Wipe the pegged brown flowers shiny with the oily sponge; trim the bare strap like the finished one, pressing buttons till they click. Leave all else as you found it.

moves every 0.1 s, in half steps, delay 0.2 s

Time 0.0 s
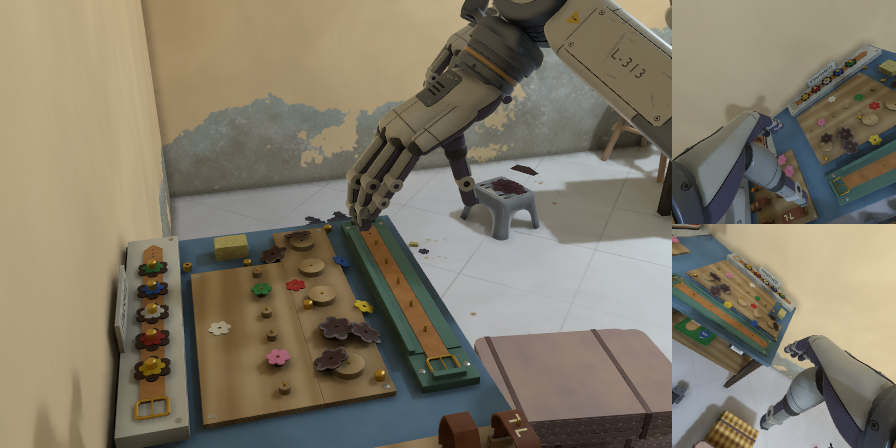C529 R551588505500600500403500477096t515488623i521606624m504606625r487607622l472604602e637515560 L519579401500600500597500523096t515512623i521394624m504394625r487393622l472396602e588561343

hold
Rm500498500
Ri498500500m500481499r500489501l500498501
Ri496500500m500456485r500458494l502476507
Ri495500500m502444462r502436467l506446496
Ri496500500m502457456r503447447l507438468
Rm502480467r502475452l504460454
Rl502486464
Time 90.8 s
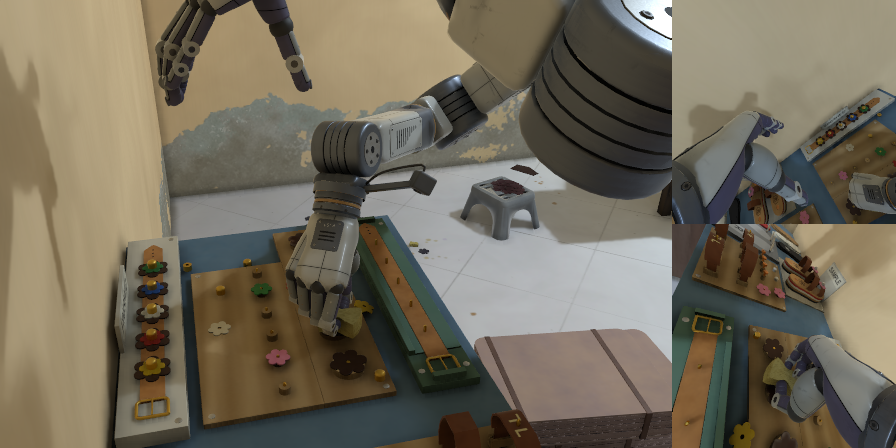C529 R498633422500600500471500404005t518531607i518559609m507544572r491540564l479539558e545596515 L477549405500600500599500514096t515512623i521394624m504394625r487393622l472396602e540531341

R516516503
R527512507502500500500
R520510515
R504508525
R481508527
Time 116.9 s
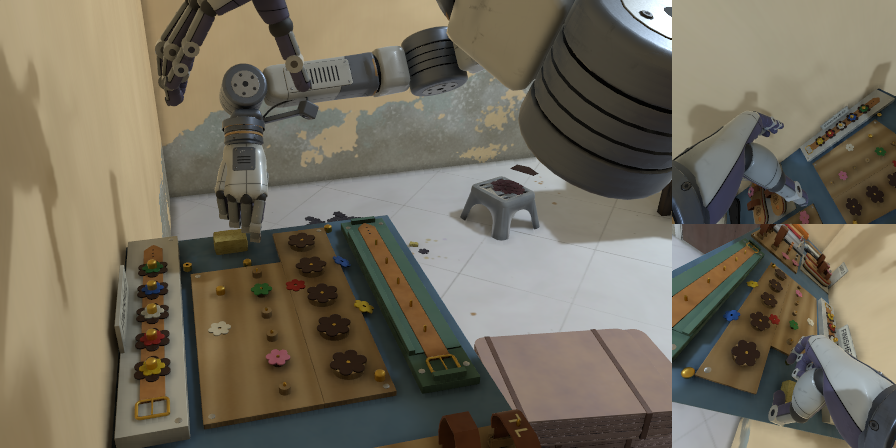C529 R472632481499600501502501400028t516517607i516577608m507544574r491540566l478539559e545581535 L477549405500600500599500514096t515512623i521394624m504394625r487393622l472396602e540531341

R543500497498512498500
R529504497498508500500
R516506499500506500500
R508506499
R502506500
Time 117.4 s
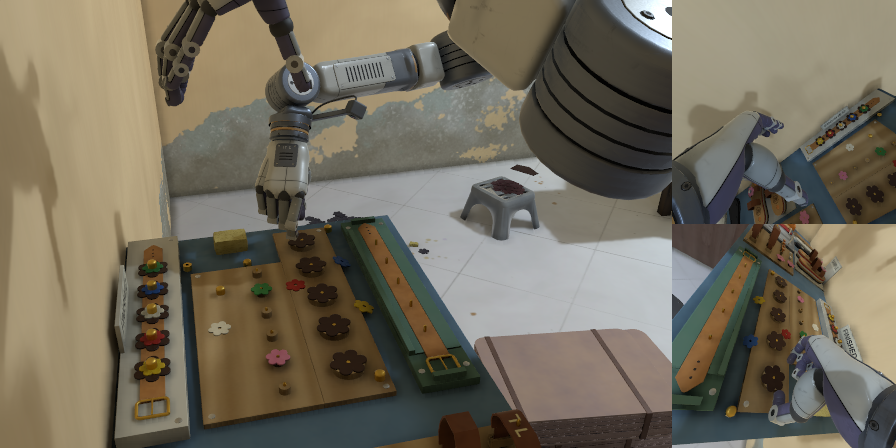C529 R484632480500600500489500401028t516517607i516577608m507544574r491540566l478539559e554582543 L477549405500600500599500514096t515512623i521394624m504394625r487393622l472396602e540531341

hold
hold
hold
hold
hold
hold
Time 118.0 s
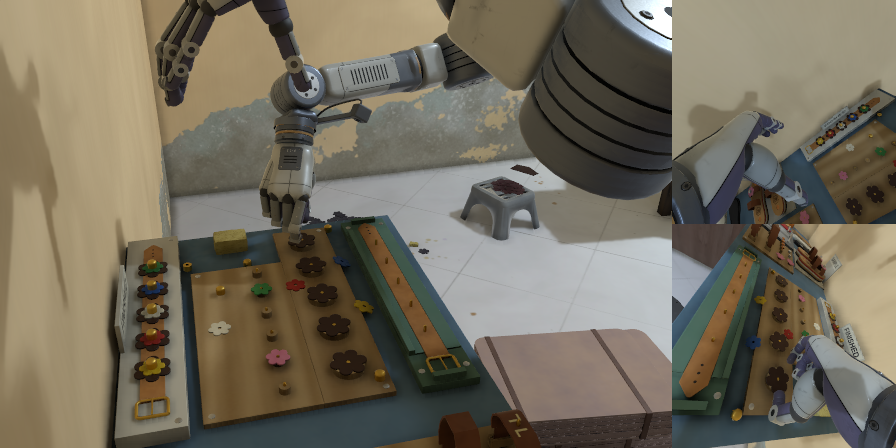C529 R484633480500600500488500401028t516517607i516577608m507544574r491540566l478539559e555582543 L477549405500600500599500514096t515512623i521394624m504394625r487393622l472396602e540531341

R500498500
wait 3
R498508500498500500500
R498514498
R498518498
R500516498
R500514500
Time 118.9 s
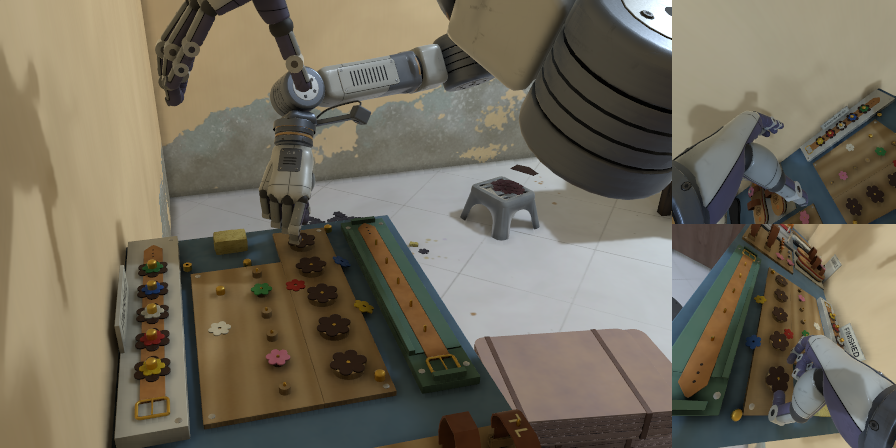C529 R484634480500600500488500401028t516517607i516577608m507544574r491540566l478539559e555583543 L477549405500600500599500514096t515512623i521394624m504394625r487393622l472396602e540531341

R500510500
R500506500
R500504500
hold
hold
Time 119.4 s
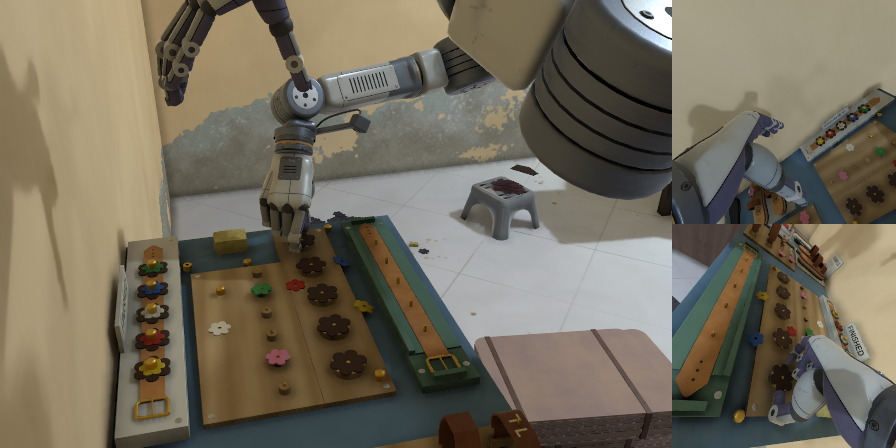C529 R484637480500600500488500401028t516517607i516577608m507544574r491540566l478539559e555584542 L477549405500600500599500514096t515512623i521394624m504394625r487393622l472396602e540531341

hold
Rt501506500i501495500
hold
Ri501495500
Rt500499499i500499499
Rt499502499i500497499m500500499r500500499l501500499
